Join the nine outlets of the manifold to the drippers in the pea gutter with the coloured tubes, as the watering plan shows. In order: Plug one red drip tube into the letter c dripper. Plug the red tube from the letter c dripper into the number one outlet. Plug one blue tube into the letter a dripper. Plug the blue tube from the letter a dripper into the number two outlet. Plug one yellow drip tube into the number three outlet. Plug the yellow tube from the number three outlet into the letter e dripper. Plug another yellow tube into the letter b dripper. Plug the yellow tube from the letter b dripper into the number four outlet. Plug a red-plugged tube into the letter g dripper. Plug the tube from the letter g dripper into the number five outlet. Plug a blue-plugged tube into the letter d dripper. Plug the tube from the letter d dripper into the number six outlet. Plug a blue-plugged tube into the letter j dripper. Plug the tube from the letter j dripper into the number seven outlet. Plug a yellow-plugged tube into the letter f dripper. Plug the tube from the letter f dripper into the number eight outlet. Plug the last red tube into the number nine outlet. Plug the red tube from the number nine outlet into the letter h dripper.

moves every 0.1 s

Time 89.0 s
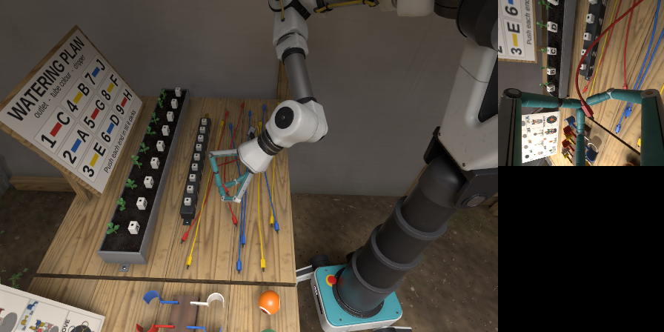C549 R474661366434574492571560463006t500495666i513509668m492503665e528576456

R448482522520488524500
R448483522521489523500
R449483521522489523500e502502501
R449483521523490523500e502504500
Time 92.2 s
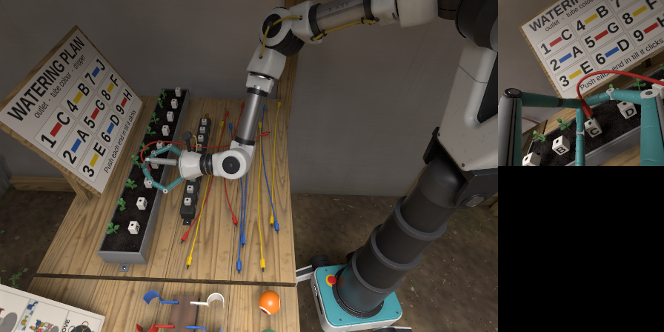C549 R419663388402518511521586547006t500495666i512510668m492503665e522590438

R495505489504500501500i493493496m503500499
R494507488i494494497m502500500
R495507492t500503499
R497505496501500500500m501501500
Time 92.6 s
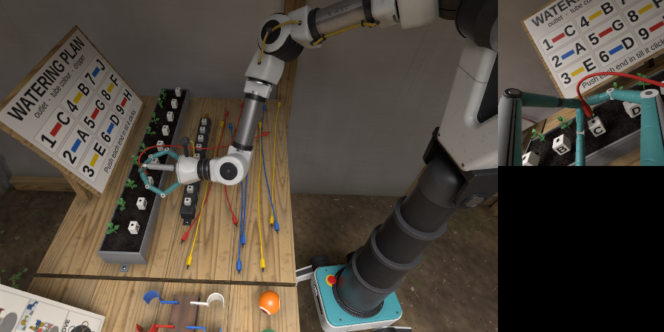C549 R417665385402516512520584550006t500495667i513510668m492503665e521592434

R498505499
R499504499i494495497
R499504499
R500504498i495495497
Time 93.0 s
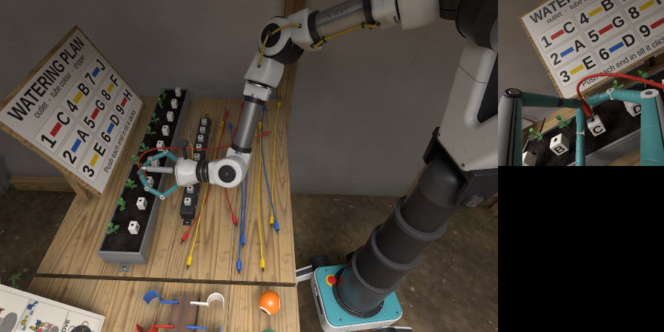C549 R416667385402517512520584550007t500495667i513510669m492504666e521593433

R501503498
R503503498500500502500
R505503499500500504500
R506502499501500506500i493495496
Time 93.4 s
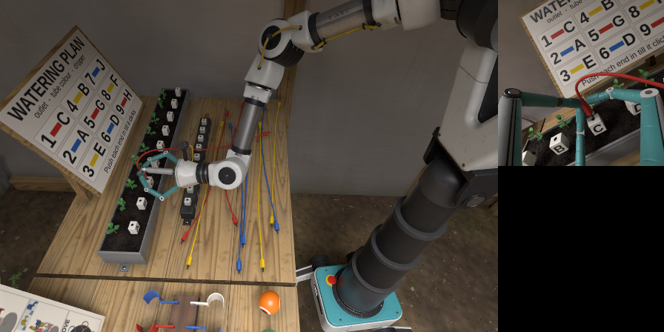C549 R416667385402515512519584550007t500494668i514508669m492503666e521594431

R507502500501500507500t500505497m502500499
R507501500501500507500
R507502500501500506500
R506502500500500500500
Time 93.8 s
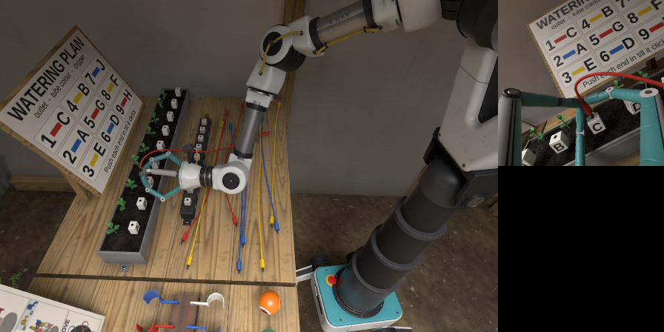C549 R417667385401508512513585551007t500494667i514508668m492503666e522597430

R504502500499500494500
R502501500499500488500
R502499500498500486500
R502499500498500485500
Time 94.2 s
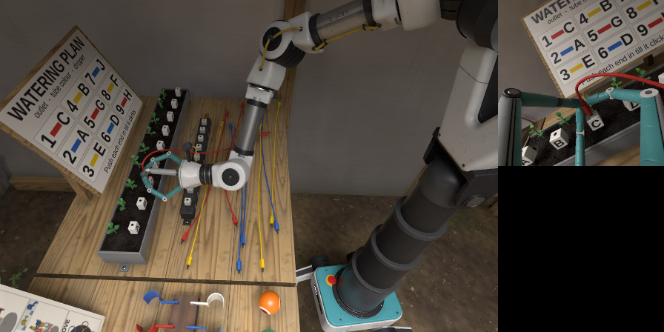C549 R418668385402517512521584550007t500495667i513509668m492503666e522594433

R502500500498500485500
hold
R502499499
hold
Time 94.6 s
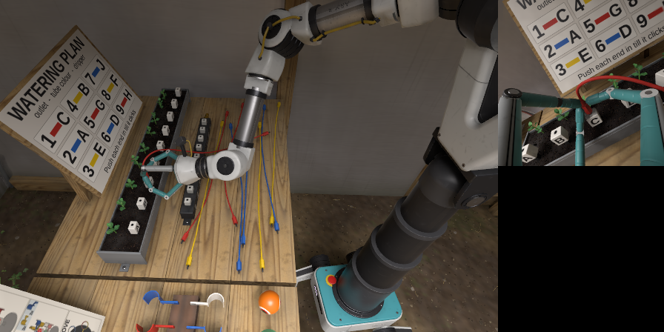C549 R418669385405530512531582548007t500495666i513509668m492503666e521590437

R502499499500500499500
hold
hold
hold
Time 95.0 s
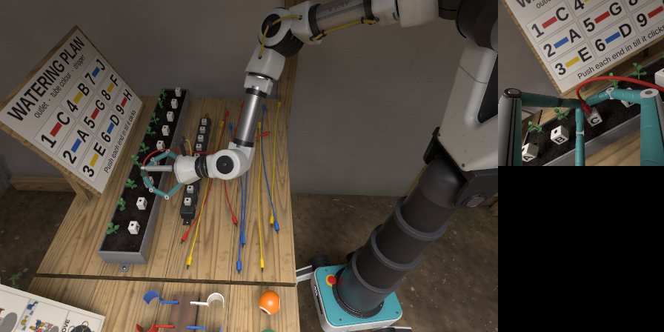C549 R418669385405531512532581548007t500495666i513509669m492503666e521589437

hold
hold
hold
hold
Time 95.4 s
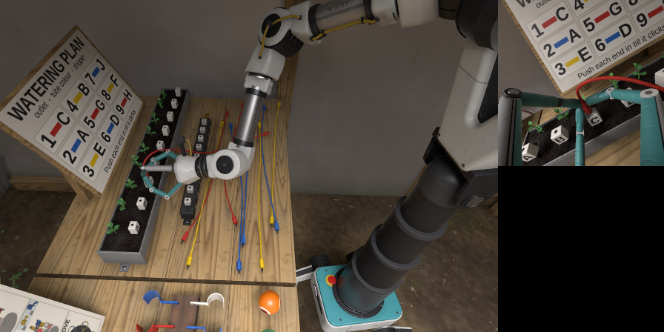C549 R418669385406531512532581548007t500495666i513509669m492503666e521589437

hold
R500500499t500505498i492494495m504499498
R499502499t500508495i487492492m508497495
R499504499t500510493i485490490m511496493
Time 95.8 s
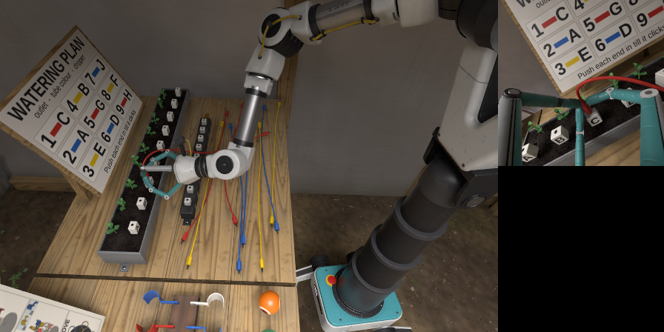C549 R418669385405531512532581548006t500495666i513509668m492503666e521589437

R499506499
R500508500t500510495i485490491
R501509500
R503510500
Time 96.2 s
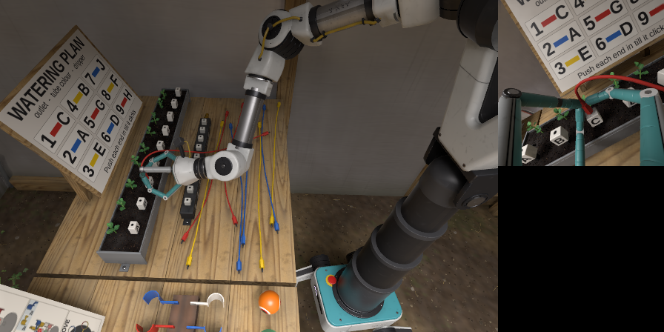C549 R417670385405530512532581548005t500495666i513508668m494502665e521590436

R504511500
R503510500e500503496
R501507499
R500507499
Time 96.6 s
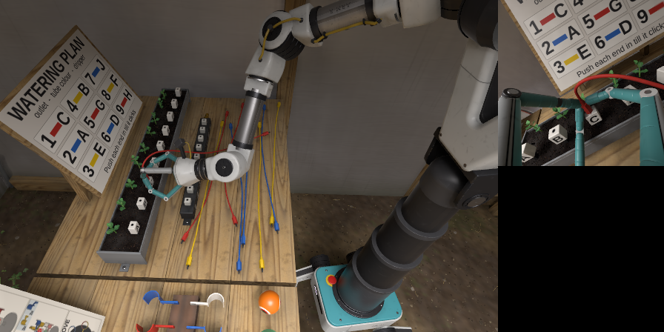C549 R418671385405530512532581548005t500495666i513507668m494501665e521590435

R499507500
R500507501
R501507501
hold
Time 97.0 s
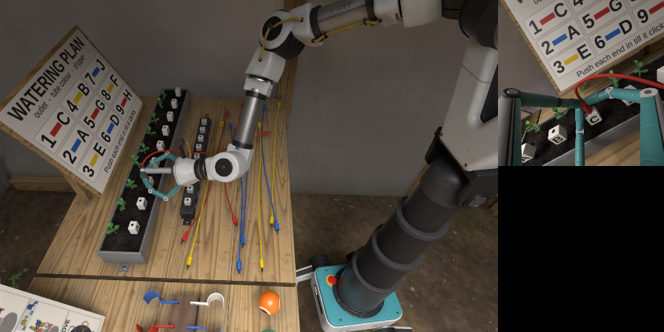C549 R417671385406531512532581548005t500495666i513507668m494501665e521590435

R502507500
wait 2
R501502499
R501498499t500508496i488494494m507498496
R501496499t500503499i496498499m502499499
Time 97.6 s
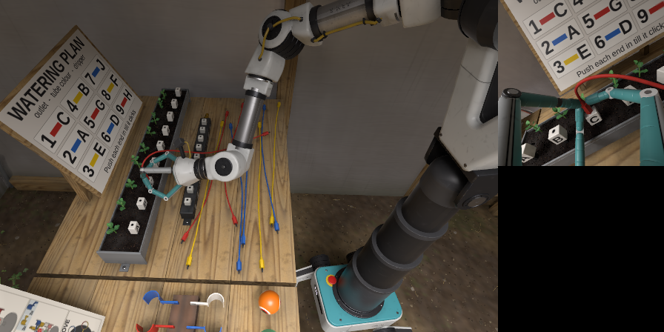C549 R417671385406531512533581548005t500495666i513508668m494501665e521590435

R501495499t500499500i500499500m499500500
R501494499t500498500i501500500
R500493499t500498500i501500500m499501500
Rt500498500i502500499m498501500
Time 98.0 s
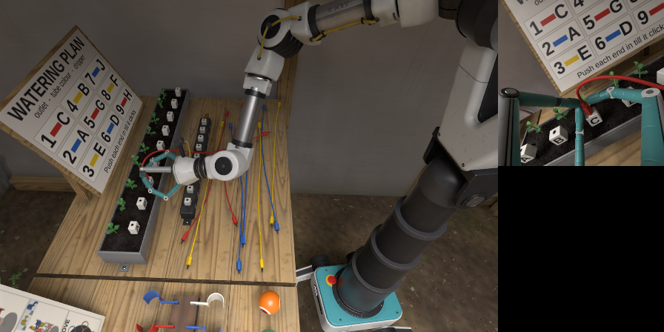C549 R417670385406531511532581548009t500493666i515508669m492502665e521589436

R501495499t500493500i505502499m495504500
Rt500489501i507504499m492506501
Rt500490501i504503499m493506501
Ri500501500m496504502
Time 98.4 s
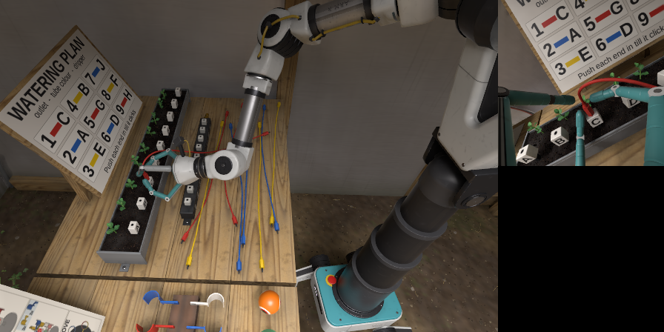C549 R417669385405531511532581548028t500481667i521512667m484508666e521589436

Ri497499500m498502501
Ri497498500
R504498499
R507497498
